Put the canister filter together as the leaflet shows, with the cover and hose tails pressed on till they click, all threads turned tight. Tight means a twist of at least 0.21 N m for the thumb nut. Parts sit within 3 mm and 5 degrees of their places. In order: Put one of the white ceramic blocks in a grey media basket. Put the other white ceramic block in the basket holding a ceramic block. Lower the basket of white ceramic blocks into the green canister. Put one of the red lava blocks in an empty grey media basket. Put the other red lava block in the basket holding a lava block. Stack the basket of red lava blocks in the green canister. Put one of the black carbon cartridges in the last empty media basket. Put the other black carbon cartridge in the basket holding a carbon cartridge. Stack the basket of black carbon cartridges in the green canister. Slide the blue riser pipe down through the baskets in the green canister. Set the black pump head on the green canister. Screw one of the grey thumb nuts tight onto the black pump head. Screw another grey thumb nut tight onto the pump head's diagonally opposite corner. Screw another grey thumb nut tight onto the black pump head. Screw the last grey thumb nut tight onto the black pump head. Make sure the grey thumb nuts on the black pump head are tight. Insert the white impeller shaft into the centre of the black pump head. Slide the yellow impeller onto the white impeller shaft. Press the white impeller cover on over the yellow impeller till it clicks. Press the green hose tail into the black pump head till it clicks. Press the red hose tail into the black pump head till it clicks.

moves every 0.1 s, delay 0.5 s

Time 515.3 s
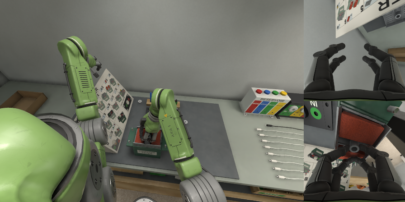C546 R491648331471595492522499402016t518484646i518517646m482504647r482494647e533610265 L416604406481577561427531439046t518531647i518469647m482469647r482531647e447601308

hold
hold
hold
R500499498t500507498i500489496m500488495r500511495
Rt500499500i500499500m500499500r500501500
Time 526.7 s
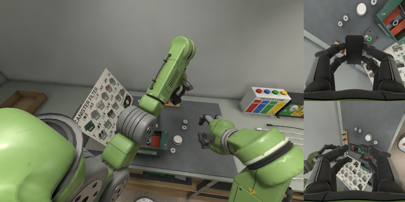C546 R547603313499577564493564423025t518480647i518520646m482520647r482480647e548617228 L526618371500600507415503447036t518525646i518473646m482474646r482526646e487585307

R499482499e500484501 L499482499e500482500
R499476499e500478502 L499476499e501478501
R499474498e500476501 L499474499e501476501
R500476498e500477500 L499476499e501477501
R500480499e500480500 L500479499e501480500
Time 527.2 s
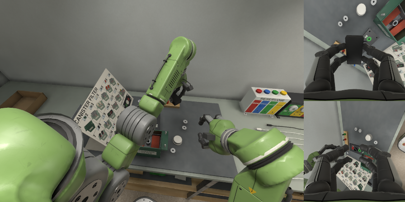C546 R547603313499577564493564423025t518480647i518520646m482520647r482480647e548618228 L526618371500600507415503447036t518525646i518473646m482474646r482526646e487586307

R500486500e501485498 L500485499e500484500
Re501493498 Le500492499
R499498499
hold
hold
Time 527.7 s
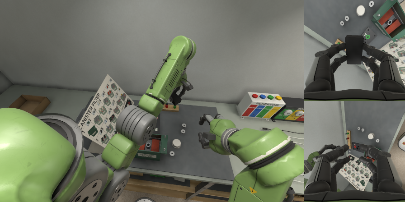C546 R547602313499577564493564423025t518480647i518520646m482520647r482480647e548618228 L526618371500600507415503447036t518525646i518473646m482474646r482526646e487586307

hold
hold
B499505503
B498513507
B496523512
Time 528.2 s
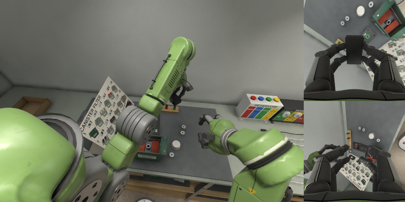C546 R547603313499577564493564423025t518480647i518520646m482520647r482480647e548617228 L526619371500600507415503447036t518525646i518473646m482474646r482526646e487585306

B494531517
R493499501 B492539522
B491546525
B490551528
B489555531
B488558532
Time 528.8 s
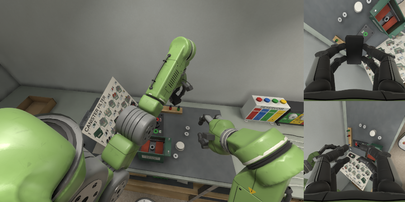C546 R546603313499577564493564423025t518480647i518520646m482520647r482480647e547617228 L525618371499600507415503447036t518525646i518473646m482474646r482526646e487585307

B487561533
B487561534
B487561534
B488559533
B489556531
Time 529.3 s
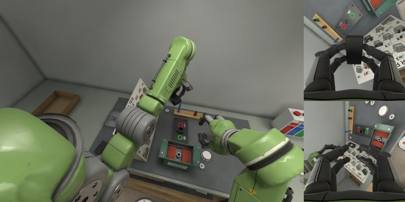C546 R547603313499577564493564423025t518480647i518520646m482520647r482480647e551617226 L526618371499600507415503447036t518525646i518473646m482474646r482526646e491585305

B490551528
B491546525
B492539522
L502498497 B494531518
B495523513
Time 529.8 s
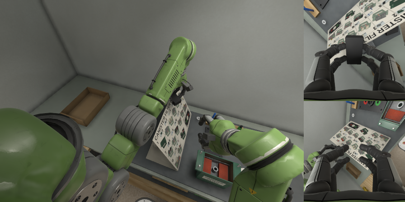C546 R547603313500577564493564423025t518480647i518520646m482520647r482480647e552617225 L526619371500600507415503447036t518525646i518473646m482474646r482526646e492585305

B497514508
hold
hold
hold
hold
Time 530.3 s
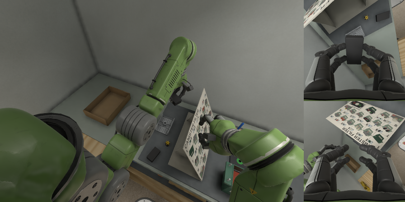C547 R548603313500577564493564423025t518480647i518520646m482520647r482480647e551617226 L527618370500600507415504447036t518525646i518473646m482474646r482526646e490585306

hold
hold
hold
hold
hold
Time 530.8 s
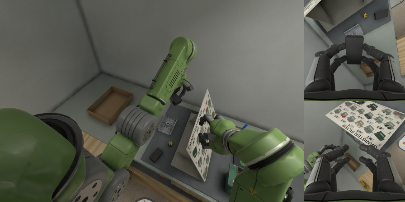C546 R547603313499577564493564423025t518480647i518520646m482520647r482480647e547617228 L526618371499600507415503447036t518525646i518473646m482474646r482526646e486585307

hold
L501512503500497501500
L501526508500494502500
L498541512501487502500e504524506
L496551512502481501500
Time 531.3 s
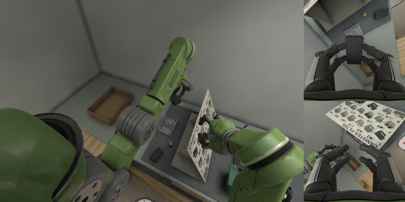C546 R547603313499577564493564423025t518480647i518520646m482520647r482480647e548617227 L526618371500600507415503447036t518525646i518473646m482474646r482526646e488585306

L493558508503478498500
L490559502504478496500
L488560495503485496500
L489558491501493496500
L492557486498494497500
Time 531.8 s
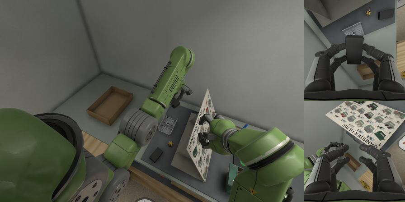C546 R547602313499577564493564423025t518480647i518520646m482520647r482480647e548616228 L526631375496600507424501436036t518525646i518473646m482474646r482526646e488590309

L496553483496492498500
L500542485495492499500
L502527489495493500500
L502513493497496501500
hold
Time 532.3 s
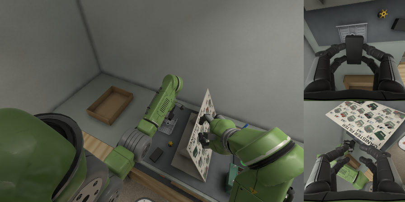C546 R547602313499577564493564423025t518480647i518520646m482520647r482480647e548616228 L521663374499600508444507417036t518525646i518473646m482474646r482526646e484614305

hold
hold
hold
hold
L500499500t500484495m500525490
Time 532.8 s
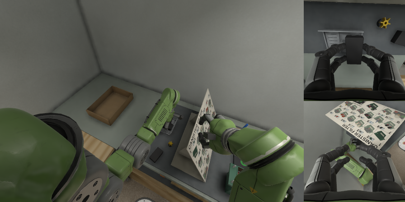C546 R547602313499577564493564423025t518480647i518520646m482520647r482480647e548616228 L521680368499600501454500411036t518525646i518473646m482474646r482526646e482623302

L500499500
hold
hold
L498506497504500497500e494504490
L498512496508500495500
L498516496507500496500
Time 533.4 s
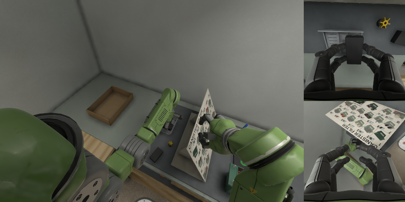C546 R547602313499577564493564423025t518480647i518520646m482520647r482480647e548616228 L521680368499600501454500411036t518526646i518473646m482474646r482526646e482622302

L499516497
L500516499501500499500
L500514500
L500511500
L500507500
